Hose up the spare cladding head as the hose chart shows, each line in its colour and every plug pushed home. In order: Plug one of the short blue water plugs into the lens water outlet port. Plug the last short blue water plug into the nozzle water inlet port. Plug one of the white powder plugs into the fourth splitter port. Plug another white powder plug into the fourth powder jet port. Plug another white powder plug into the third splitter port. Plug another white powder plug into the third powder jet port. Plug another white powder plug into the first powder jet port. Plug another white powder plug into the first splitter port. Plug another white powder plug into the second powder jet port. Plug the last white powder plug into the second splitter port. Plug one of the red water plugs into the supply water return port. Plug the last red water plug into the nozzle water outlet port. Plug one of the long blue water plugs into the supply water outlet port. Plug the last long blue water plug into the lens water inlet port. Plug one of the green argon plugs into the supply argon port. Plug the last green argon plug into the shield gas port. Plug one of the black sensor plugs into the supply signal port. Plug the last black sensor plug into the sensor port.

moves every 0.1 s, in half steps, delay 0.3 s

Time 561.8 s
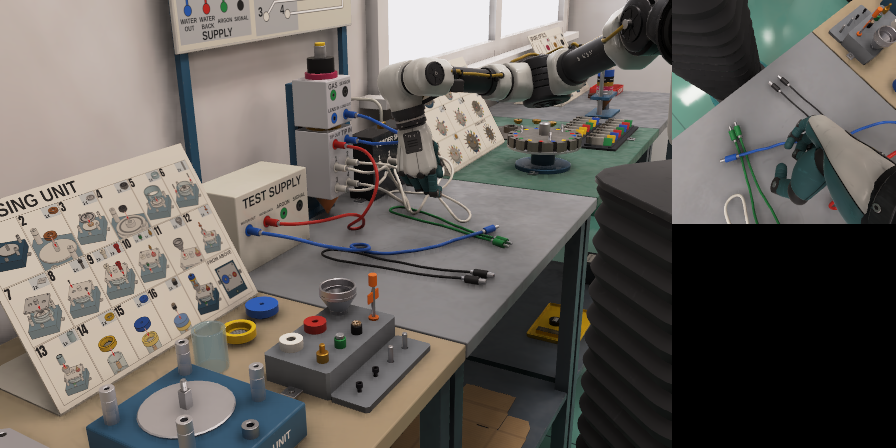C520 R548604591538580545491552415013t517528606i518567607m507543575r490540566l479539560e604557615

R544514516464452483500
R547522524462458482500
R549534530461464481500
R543550529470478484500
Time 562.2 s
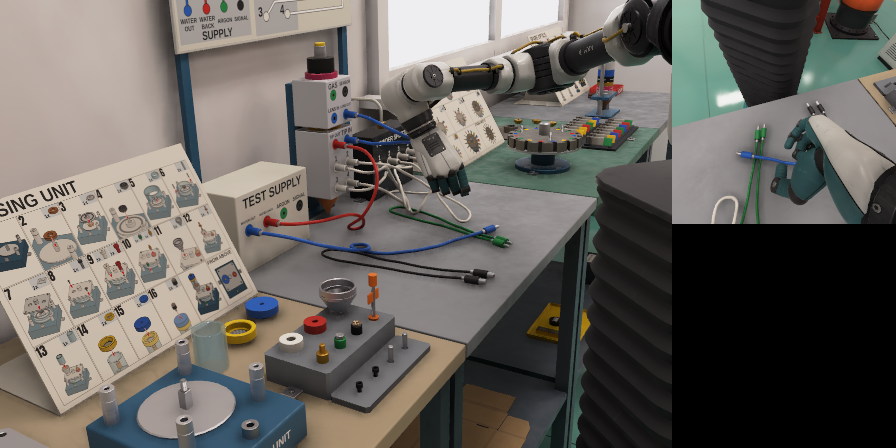C520 R558606594531586540534529411013t517528606i518567607m507543575r490540566l479539560e606552618

R533560524482490491500
R522550514
R512532504
R504514499
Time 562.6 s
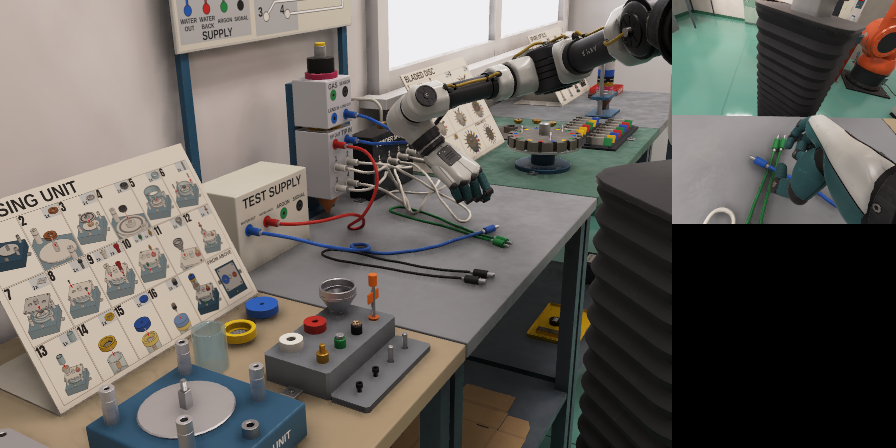C520 R567616599534591525555502417013t517528606i518567607m507543575r490540566l479539560e608551619

R502502499
hold
hold
R510516501502500499500
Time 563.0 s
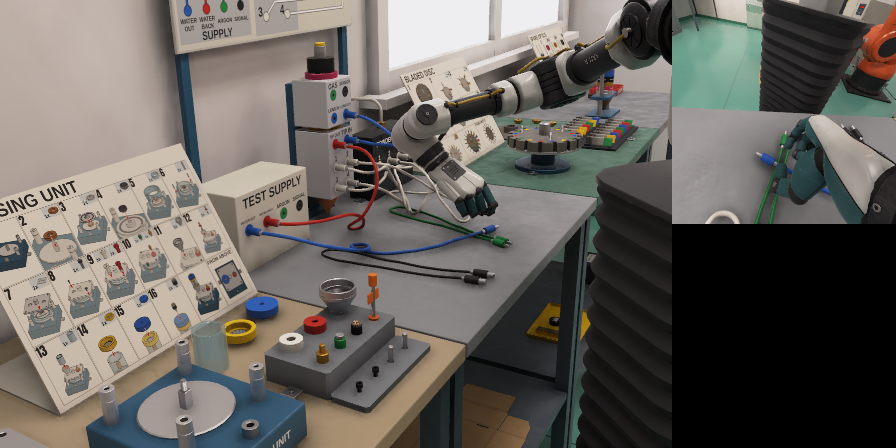C520 R569623601535591524556500417013t517528606i518567607m507543575r490540566l479539560e611558617

R519536504
R524542503
R519534504502500499500
R515526504
R511518502
